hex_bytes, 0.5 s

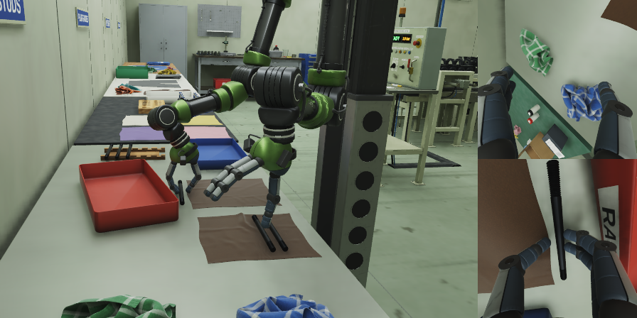R -161 477 1252, -5 100 -1, -99 -5 -16, 19, tips 0 -19 146, 12 18 147, -12 18 146. L 18 313 733, -48 82 -31, 70 57 44, 126, tips 0 75 145, 12 -74 147, -12 -74 147. Base. Camera 1316, 1 29 96, 100 -4 0

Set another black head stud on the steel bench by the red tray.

7F676F7FC7FE7FE7E5D9B800800800800800800800800800800800800800800800000800800800800800800800800800800800800
